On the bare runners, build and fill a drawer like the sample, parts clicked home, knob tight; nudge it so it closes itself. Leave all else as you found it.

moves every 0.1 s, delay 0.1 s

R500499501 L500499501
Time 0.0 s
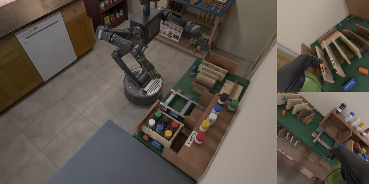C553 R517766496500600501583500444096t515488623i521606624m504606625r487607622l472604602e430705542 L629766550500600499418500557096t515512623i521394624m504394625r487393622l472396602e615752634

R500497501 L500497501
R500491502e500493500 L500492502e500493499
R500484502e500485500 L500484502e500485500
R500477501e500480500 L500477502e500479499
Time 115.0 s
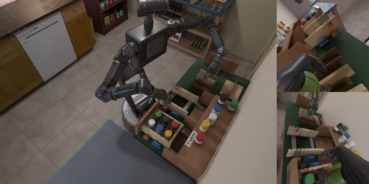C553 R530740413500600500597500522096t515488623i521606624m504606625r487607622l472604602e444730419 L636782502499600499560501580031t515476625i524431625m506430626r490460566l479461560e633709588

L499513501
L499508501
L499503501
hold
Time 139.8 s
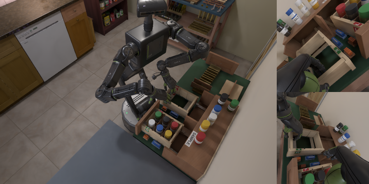C553 R529741413500600501597500522096t515488623i521606624m504606625r487607622l472604602e444730419 L553779462498600503427496568024t512473624i522434626m504434625r490460566l479461560e606708497

L510478503
L522476505t501501500
L537484507500499500500
L547493509500498500500e535488536
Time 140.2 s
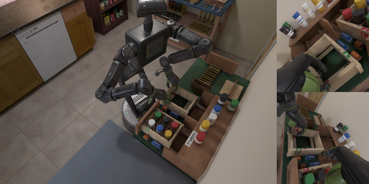C553 R529741413500600501597500522096t515488623i521606624m504606625r487607622l472604602e444730419 L562771464498600503426496568027t515474624i524432626m506432625r490460566l479461560e614703505

L552498510e534490541
L552498510499499500500e531492544
L552498510499498500500
L552498509
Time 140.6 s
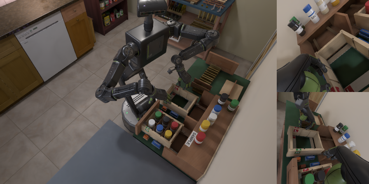C553 R529740413500600501597500522096t515488623i521606624m504606625r487607622l472604602e444730419 L584770468497600502425497566027t515474624i524432626m506432625r490460566l479461560e628699524

L552499509500499499500
L552499510500498499500e516497545
L553500510e511497542
L553501510499498499500e509500541
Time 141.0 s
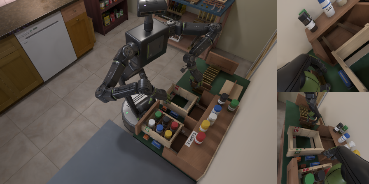C553 R529741413500600501597500522096t515488623i521606624m504606625r487607622l472604602e444730419 L607770471498600502423497564027t515474624i524432626m506432625r490460566l479461560e635698544

L552502510e506503537
L552503510500498500500e504503533
L552504509e502504528
L551505509499499499500e501504525
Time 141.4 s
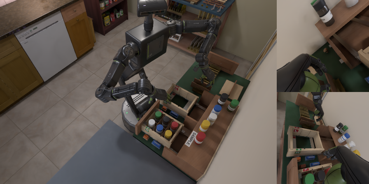C553 R529740413500600500597500522096t515488623i521606624m504606625r487607622l472604602e444730419 L629772475498600502422497562027t515474624i524432626m506432625r490460566l479461560e637699559

L551506510499498499500
L551506510
L550508510
L551508509499498499500
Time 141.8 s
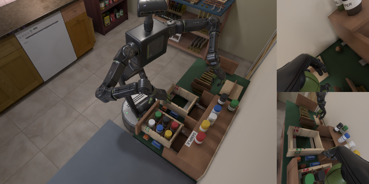C553 R529740413500600501597500522096t515488623i521606624m504606625r487607622l472604602e444730419 L651775478498600501421498561027t515474624i524432626m506432625r490460566l479461560e637702567

L551508509e500503503
L550509509e500501499
L550509509500498499500
L549509509
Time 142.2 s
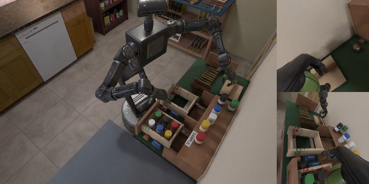C553 R530741413500600500597500522096t515488623i521606624m504606625r487607622l472604602e444730419 L674780482499600501419499559027t515474624i524432626m506432625r490460566l479461560e637704567

L545511508499498500500
L538514507
L523516505
L507515502
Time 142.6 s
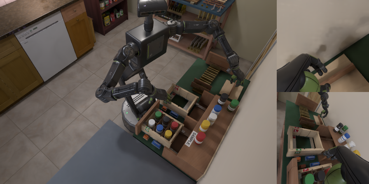C553 R530740413500600500597500522096t515488623i521606624m504606625r487607622l472604602e444730419 L690786485498600500418499558027t515474624i524432626m506432625r490460566l479461560e638708562

L499509501
L498502501500500499500
hold
hold
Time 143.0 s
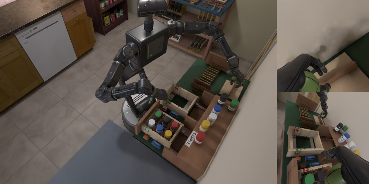C553 R529740413500600500597500522096t515488623i521606624m504606625r487607622l472604602e444730419 L690788485499600500418499558027t515474624i524432626m506432625r490460566l479461560e638709562

hold
hold
L499498499
L498498499
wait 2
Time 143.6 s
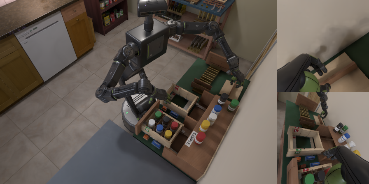C553 R530740413500600500597500522096t515488623i521606624m504606625r487607622l472604602e444730419 L690788484499600500418499558027t515474624i524432626m506432625r490460566l479461560e638709562

hold
L499504500
L499509500499499499500
L498514499e500505492
L498515500
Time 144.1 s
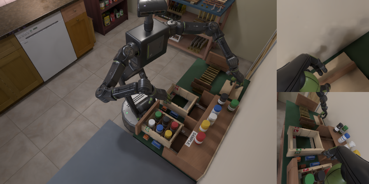C553 R530740413500600500597500522096t515488623i521606624m504606625r487607622l472604602e444730419 L690791484500600499418500557027t515474624i524432626m506432625r490460566l479461560e637711560

L499513500
L499510501
L499504500
hold
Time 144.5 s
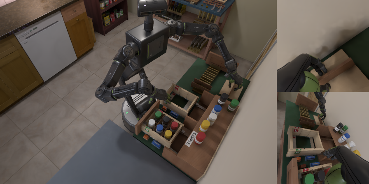C553 R530741413500600500597500522096t515488623i521606624m504606625r487607622l472604602e444730419 L689796484500600499418500557027t515474624i524432626m506432625r490460566l479461560e637713559

hold
hold
Lt501488500i498505500m498506501
Lt502484498i497511497m498511496
Lt502483498i498511497m498511496
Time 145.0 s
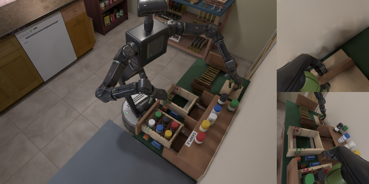C553 R530740413500600500597500522096t515488623i521606624m504606625r487607622l472604602e444730419 L689797484500600499418501557014t516466624i522437625m504437625r490460566l479461560e637713559

Lt502483496i499511496m500511495
Lt503481494i499510496m501510495
Lt503477491i499511496
Lt502476489m500510494
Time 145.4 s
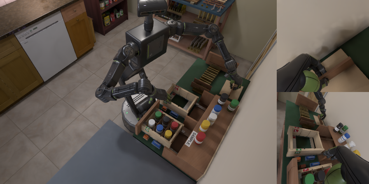C553 R530740413500600500597500522096t515488623i521606624m504606625r487607622l472604602e444730419 L689797484500600499418500557003t517460624i521442623m505442623r490460566l479461560e637713559

Li499511495
hold
hold
L499491501t502478490
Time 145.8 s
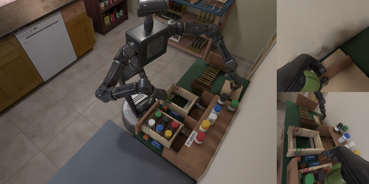C553 R530740413500600500597500522096t515488623i521606624m504606625r487607622l472604602e444730419 L689797484500600499418500557002t517459624i521441623m503442622r490460566l479461560e637713559

L499482501
L500471500
L498463500
L495459499500502500500e500482508
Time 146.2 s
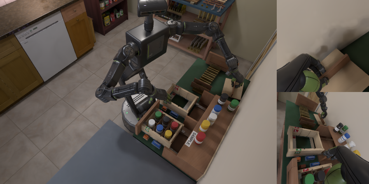C553 R530740413500600500597500522096t515488623i521606624m504606625r487607622l472604602e444730419 L689786484500600499418501557002t518459624i521441623m503443622r490460566l479461560e638709562

L490460498500504500500e500481507
L482462495500508500500
L473465492501511501500
L467466490500514501500
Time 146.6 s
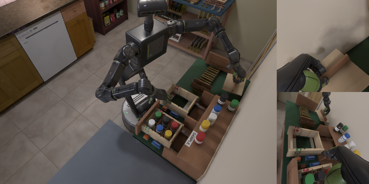C553 R530740413500600500597500522096t515488623i521606624m504606625r487607622l472604602e444730419 L682771482500600499424500565002t518459624i521441623m503443622r490460566l479461560e637701567

L462471488500517501500
L459474488500518501500
L458476487500518501500e499491501
L458478487501518501500e499491499
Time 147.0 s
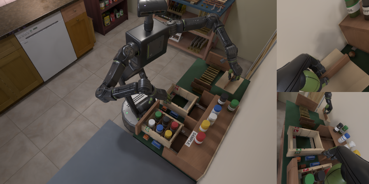C553 R530740413500600501597500522096t515488623i521606624m504606625r487607622l472604602e444730419 L666760476499600500444500583002t518459624i521441623m503443622r490460566l479461560e636698571

L458479487501519501500e499491497
L458480487500519501500e499491495
L458482488500518501500
L457484488500518501500
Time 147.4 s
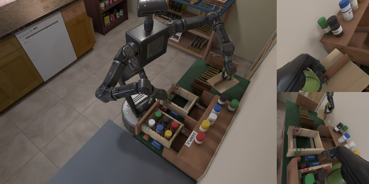C553 R530740413500600501597500522096t515488623i521606624m504606625r487607622l472604602e444730419 L648752470498600501468498595002t518459624i521441623m503443622r490460566l479461560e636694569

L458485487500518501500
L458487487500518501500
L458490487500518501500
L458492488500519501500e500496483
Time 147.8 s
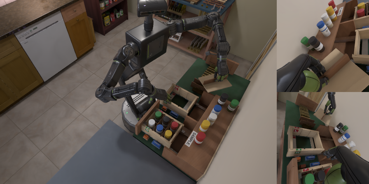C553 R529740413500600500597500522096t515488623i521606624m504606625r487607622l472604602e444730419 L630747465498600502495498600002t518459624i521441623m503443622r490460566l479461560e636693564

L458494488500519501500e499495480
L458495488500518501500
L458497488501518501500
L458499488500518501500
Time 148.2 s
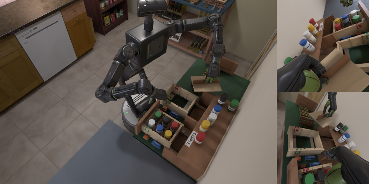C553 R529741413500600500597500522096t515488623i521606624m504606625r487607622l472604602e444730419 L612745459498600504523497597002t518459624i521441623m503443622r490460566l479461560e636691555

L458501488500518501500
L458502488500518501500e495502469
L459503488500518501500e494502469
L459503488500518501500e493505469
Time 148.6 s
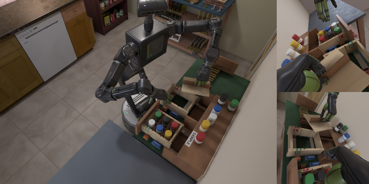C553 R529740413500600501597500522096t515488623i521606624m504606625r487607622l472604602e444730419 L594747453498600505548497588002t518459624i521441623m503443622r490460566l479461560e634692542

L459504488500518501500e491507467
L460508489500518501500e489508466
L463514490500516501500
L475524494500511500500
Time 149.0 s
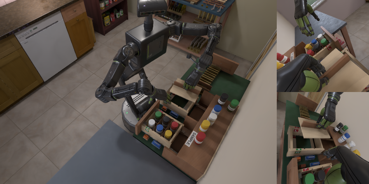C553 R529741413500600501597500522096t515488623i521606624m504606625r487607622l472604602e444730419 L577751448498600506569497572002t518459624i521441623m503443622r490460566l479461560e630696528

L487530498500506500500
L496527501
L499519502
L500509502
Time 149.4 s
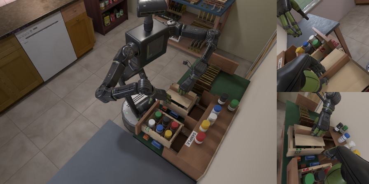C553 R529741413500600501597500522096t515488623i521606624m504606625r487607622l472604602e444730419 L573763447499600506573497568002t518459624i521441623m503443622r490460566l479461560e629702524

hold
hold
hold
hold
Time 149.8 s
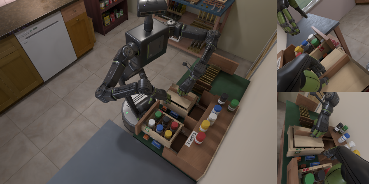C553 R529741413500600501597500522096t515488623i521606624m504606625r487607622l472604602e444730419 L573764447499600506573497568002t518459624i521441623m503443622r490460566l479461560e629703524

hold
L501499502
L501499503
hold
hold
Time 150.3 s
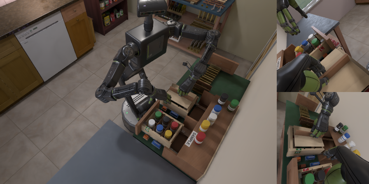C553 R529741413500600501597500522096t515488623i521606624m504606625r487607622l472604602e444730419 L574764447499600506573497568002t518459624i521441623m503443622r490460566l479461560e629703525

hold
L500499501500500498500
L499501501501500496500
L498501501502500495500
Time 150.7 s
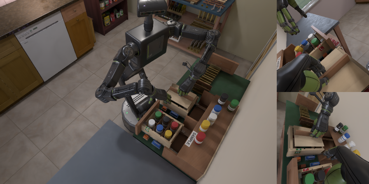C553 R529741413500600501597500522096t515488623i521606624m504606625r487607622l472604602e444730419 L573764447501600507573494568002t518459624i521441623m503443622r490460566l479461560e628702524

L498502501502500495500
L498503501
L499505502e497500495
L498505502e499500498
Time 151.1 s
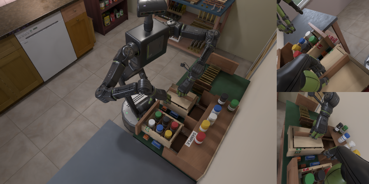C553 R529741413500600501598500522096t515488623i521606624m504606625r487607622l472604602e444730419 L573766447506599509572490568002t518459624i521441623m503443622r490460566l479461560e627701521

L497503501
L497503501
L499505502500501502500
L501505502499501504500
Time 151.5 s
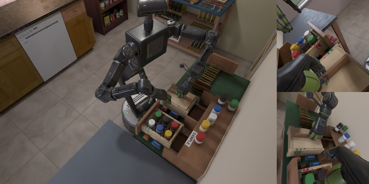C553 R529741413500600501597500522096t515488623i521606624m504606625r487607622l472604602e444730419 L572769447505599509573490568002t518459624i521441623m503444621r490460566l479461560e627702521

L503506502498500505500
L503506502
L503504502499500502500
hold
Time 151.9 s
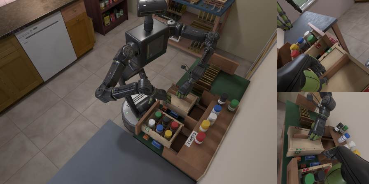C553 R529741413500600501597500522096t515488623i521606624m504606625r487607622l472604602e444730419 L573771447500600507573495568002t518459624i521441623m503444621r490460566l479461560e628706523

hold
L500499501
hold
hold
hold
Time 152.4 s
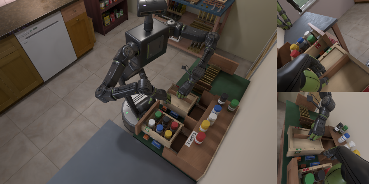C553 R529741413500600501597500522096t515488623i521606624m504606625r487607622l472604602e444730419 L573772447499600507573496568002t518459624i521441623m503444621r490460566l479461560e628707523

L500505502
L500513502
L500520502500500501500
L500522501
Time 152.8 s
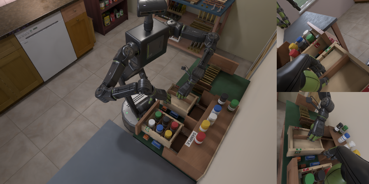C553 R529741413500600501597500522096t515488623i521606624m504606625r487607622l472604602e444730419 L573776447499600507573496568002t518459624i521441623m503444621r490460566l479461560e628710523

L499521502e497509495
L499518502500499500500e497506495
L500514502e498510498
L500510501500500500500e498508498
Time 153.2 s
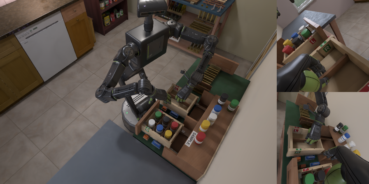C553 R529741413500600501597500522096t515488623i521606624m504606625r487607622l472604602e444730419 L573785447499600507573496568002t518459624i521441623m503443621r490460566l479461560e627714522

L500506502
hold
hold
Lt497511500i499495500m500494499
Lt498509499
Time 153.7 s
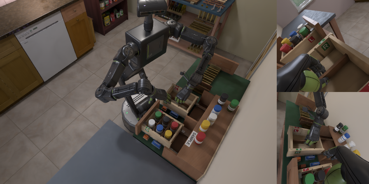C553 R529741413500600501597500522096t515488623i521606624m504606625r487607622l472604602e444730419 L573787447498600507573496568002t518459624i521441623m503444621r490460566l479461560e627715522

Lt499509499i499495499m501494499
Lt498513500i500495499m500494500
Lt498507501i501495501m500494503
Lt497504502i501499502m500498503
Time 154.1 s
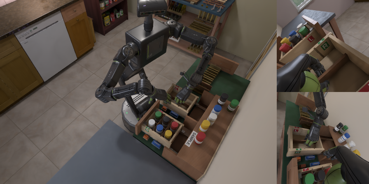C553 R529741413500600501597500522096t515488623i521606624m504606625r487607622l472604602e444730419 L573787447499600508573496568021t516471623i520435622m504436620r490460566l479461560e627715522

Lt498499501i501503501
Li500502501m501501502
Li500500501m500500502
hold
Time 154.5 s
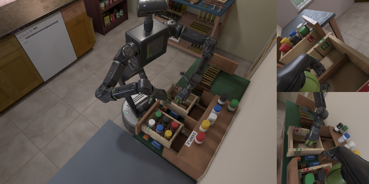C553 R529741413500600501597500522096t515488623i521606624m504606625r487607622l472604602e444730419 L573787447499600508573496568024t513472624i521434625m504434625r490460566l479461560e627715522

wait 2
L500492501t502501500i503499500m503499500
L501483501
L501472502
L503465503
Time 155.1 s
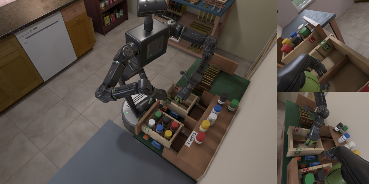C553 R529741413500600501597500522096t515488623i521606624m504606625r487607622l472604602e444730419 L573783447499600508573496568025t515473624i524433625m506433625r490460566l479461560e628712523

L511464509499499500500
L521469517499498500500e512482525
L532477525499496500500
L539486530499496499500
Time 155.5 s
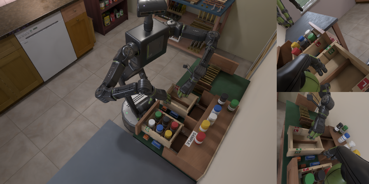C553 R529740413500600501597500522096t515488623i521606624m504606625r487607622l472604602e444730419 L579769452499600506572497570025t515473624i524433625m507433625r490460566l479461560e633705533

L542494532498496499500
L543498532498495500500e510503545
L543503532499495500500e507503544
L542507532499496500500e504504542
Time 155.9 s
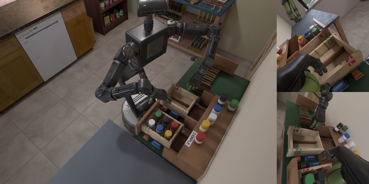C553 R529741413500600501597500522096t515488623i521606624m504606625r487607622l472604602e444730419 L598767465499600503566498575026t515473624i524433625m507433625r490460566l479461560e637705553

L541511532498496499500
L540515531498496499500
L537519528499496499500
L531520523499497500500
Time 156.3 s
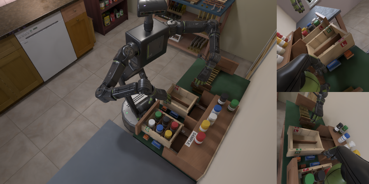C553 R529740413500600501597500522096t515488623i521606624m504606625r487607622l472604602e444730419 L615773478500600500562500579026t515473624i524433625m507433625r490460566l479461560e637710570

L518519514499498500500
L506517505
L500510501
hold
